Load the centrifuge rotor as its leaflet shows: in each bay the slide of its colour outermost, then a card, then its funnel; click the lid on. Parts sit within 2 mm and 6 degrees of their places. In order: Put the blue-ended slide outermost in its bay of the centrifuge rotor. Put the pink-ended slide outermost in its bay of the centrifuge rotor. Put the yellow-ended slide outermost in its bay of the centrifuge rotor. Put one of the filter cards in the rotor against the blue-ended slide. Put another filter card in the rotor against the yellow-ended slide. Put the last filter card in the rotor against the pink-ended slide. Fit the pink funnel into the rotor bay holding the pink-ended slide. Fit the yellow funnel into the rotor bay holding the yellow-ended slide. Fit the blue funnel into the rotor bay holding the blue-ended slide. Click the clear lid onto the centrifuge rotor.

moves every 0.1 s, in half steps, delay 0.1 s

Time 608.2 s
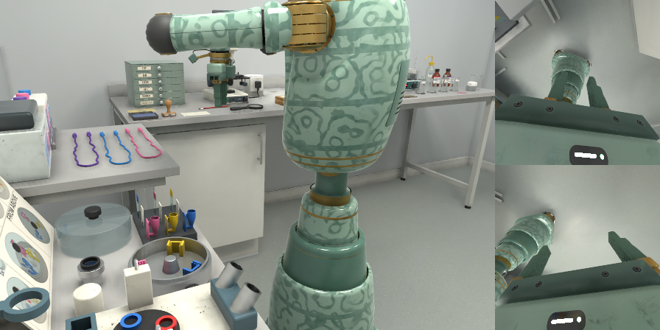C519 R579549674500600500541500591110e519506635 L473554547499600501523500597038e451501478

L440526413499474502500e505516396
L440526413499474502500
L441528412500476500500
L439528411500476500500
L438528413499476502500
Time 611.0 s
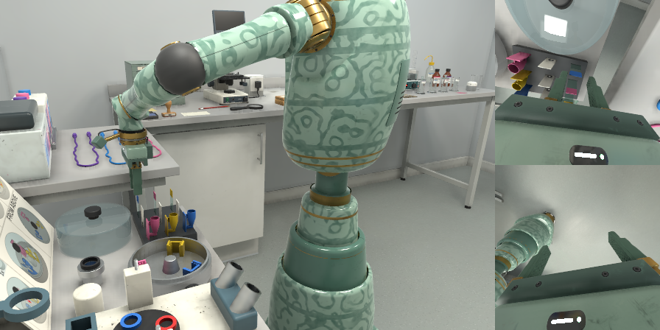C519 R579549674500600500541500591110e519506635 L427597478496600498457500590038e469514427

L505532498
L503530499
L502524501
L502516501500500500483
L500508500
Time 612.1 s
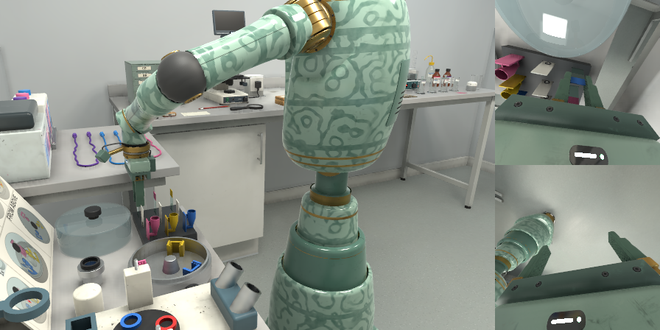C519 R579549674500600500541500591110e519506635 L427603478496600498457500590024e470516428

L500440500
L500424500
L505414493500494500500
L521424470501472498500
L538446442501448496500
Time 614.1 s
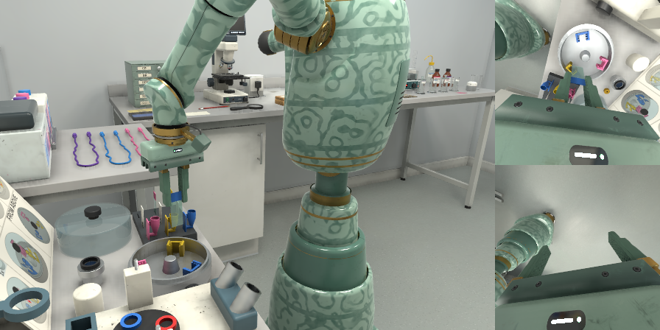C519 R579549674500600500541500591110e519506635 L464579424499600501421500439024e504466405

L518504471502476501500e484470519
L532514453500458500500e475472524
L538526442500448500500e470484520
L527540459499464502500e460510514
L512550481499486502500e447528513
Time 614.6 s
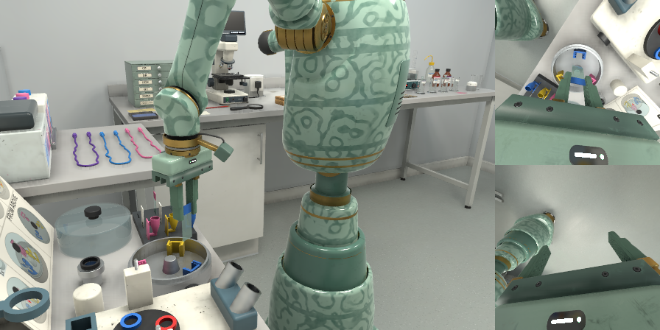C519 R579549674500600500541500591110e519506635 L471583413498600502447500415024e496462410

L504548495500496500500e446532515
L503536499
L502518501
hold
hold
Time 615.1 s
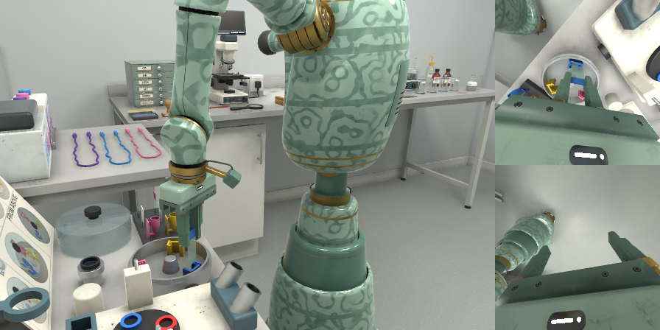C519 R579549674500600500541500591110e519506635 L472593412497600502450500414024e488467412

hold
hold
hold
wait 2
L500500500497500501500
L501502503496502500500
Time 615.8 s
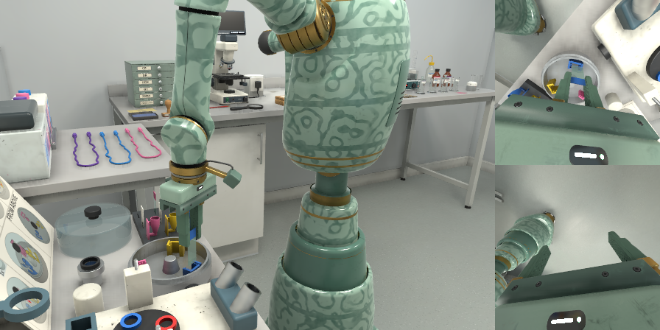C519 R579549674500600500541500591110e519506635 L472592412497600501449499414024e486467414

L503506508
L503508508
L503508503
L502506501
L500506500
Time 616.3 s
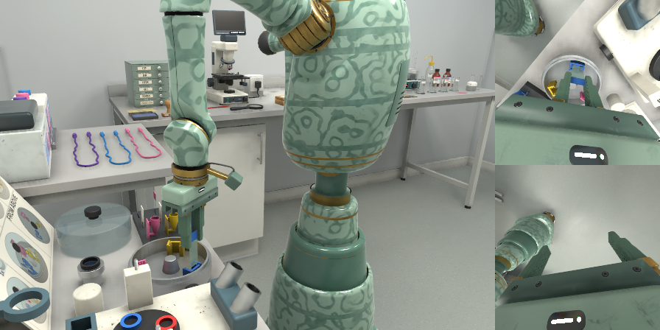C519 R579549674500600500541500591110e519506635 L472595414497600500448499414024e478468420

L501508498
L501510498e500510496
L501510498e496510499
L501510498e492508503
L501510498e492510503
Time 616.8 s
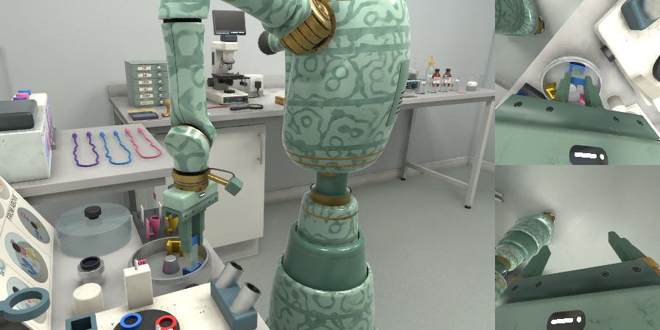C519 R579549674500600500541500591110e519506635 L472597414497600501448499414024e477471420

L501510498e496510500
L501510498e496510500
L501510498e496510500
L501510498499500502500e492510503
L501510498e492512503
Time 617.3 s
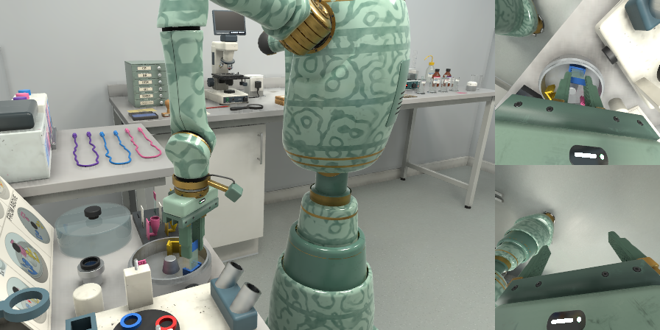C519 R579549674500600500541500591110e519506635 L472601414497600501449499414024e476474420

L499508497e499512497
L499508497
hold
hold
hold
L501504498
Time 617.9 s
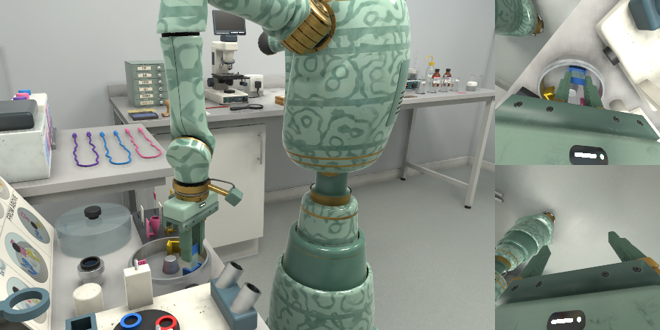C519 R579549674500600500541500591110e519506635 L472602414497600501448499414024e476475419

L499506497
L499508497
L501500498500500500500
hold
hold
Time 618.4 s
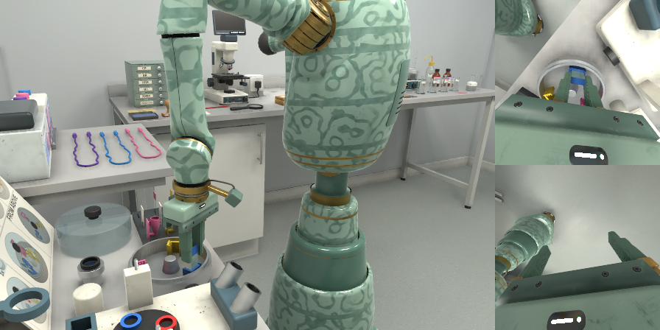C519 R579549674500600500541500591110e519506635 L472602414497600501448499414024e476476419

hold
hold
hold
L501500498500500500513
hold
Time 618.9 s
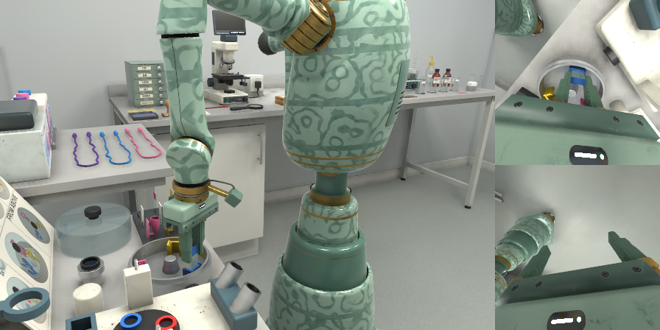C519 R579549674500600500541500591110e519506635 L472602414497600501448499414037e476476419

hold
L500488500
L500472500
L500452500
L497432501
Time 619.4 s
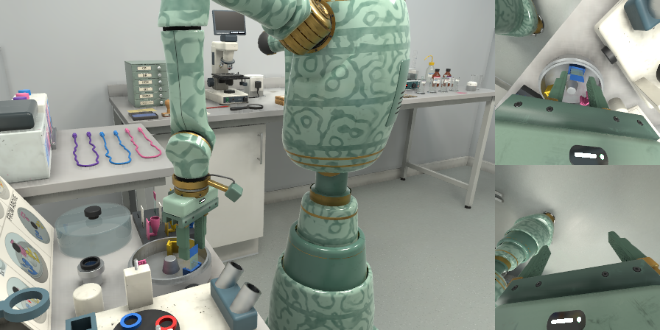C519 R579549674500600500541500591110e519506635 L472597414497600501448499414037e479470418

L499420502
L499418502e551426503
L502430501e545438505
L502448501e540456503
L500468500e526476500
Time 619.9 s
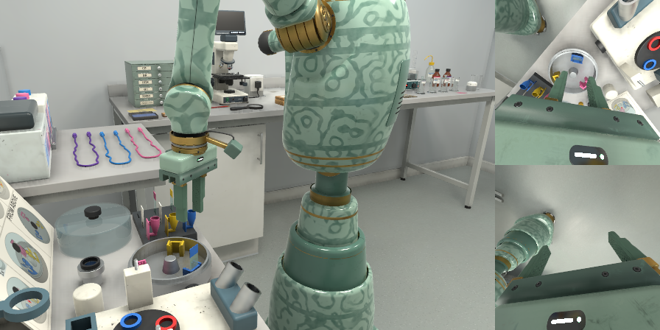C519 R579549674500600500541500591110e519506635 L472577414497600500449499414037e492453418

hold
hold
hold
hold
L501500503500502500500
L504508512505508498500
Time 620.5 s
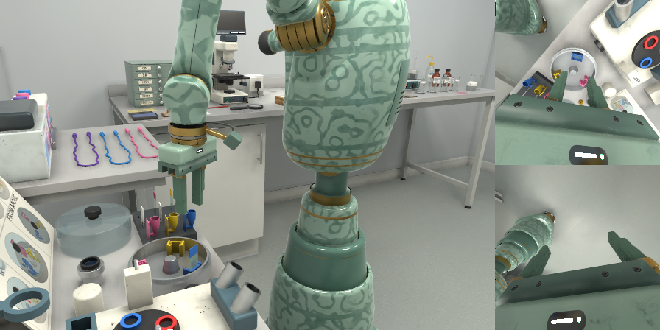C519 R579549674500600500541500591110e519506635 L472576414497600500448499414037e493452418

L510518530511518494500
L516528547517530490500e519538464
L516536567522544487500e522556455
L514542583527558487500e522576451
L508542594530570490500e517592453
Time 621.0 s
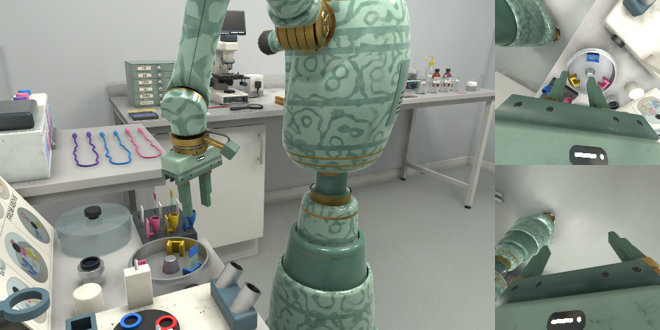C519 R579549674500600500541500591110e519506635 L476583426508599514427515434037e497465408

L498538603530582495500e504606463
L483532607527592502500e493616475
L465524604520598510500e480622492
L445512601515600517500
L425500595507598525500
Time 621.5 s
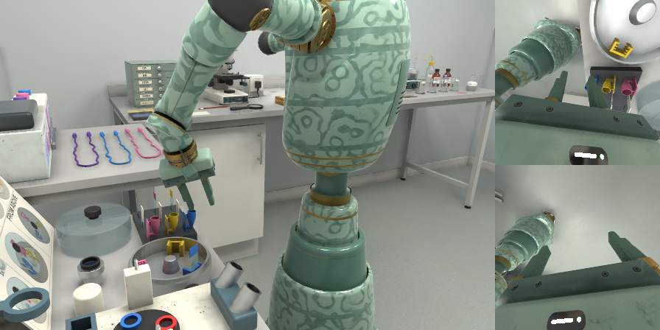C519 R579549674500600500541500591110e519506635 L470592454525594522404522515037e493496404

L413488588501592530500e444588542
L407476581496584533500e438568553
L408464573491572533500e438548557
L419460562488558530500
L435462549490544526500
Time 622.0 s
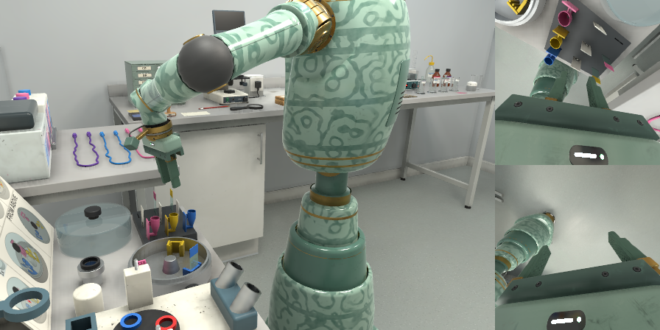C519 R579549674500600500541500591110e519506635 L446586476508600504441502581037e478513418

L454470533493528519500
L476484516496514509500
hold
hold
L503498499
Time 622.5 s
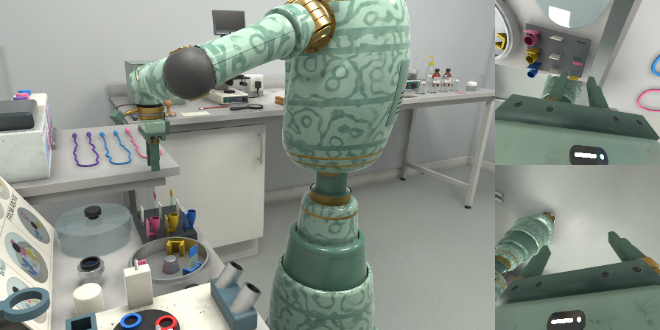C519 R579549674500600500541500591110e519506635 L437581483497600498457501590037e474515422

hold
hold
L499500502 B499501500
L500500506 B498503500
L498500510 B497504500
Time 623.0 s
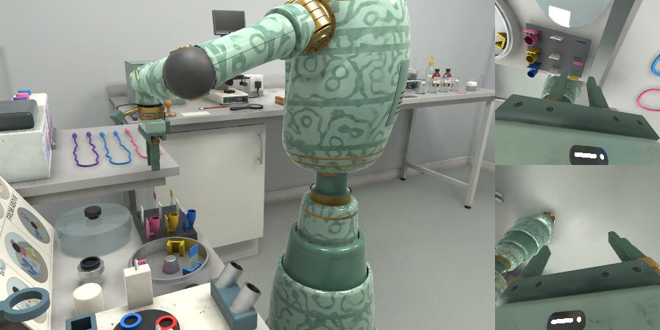C519 R579549674500600500541500591110e519506634 L438581483497600498457501590037e474515422

L497500514 B496506500
L497500518 B495507500
L496498520 B494508500
L497498523 B493509500
L497500525 B492511500
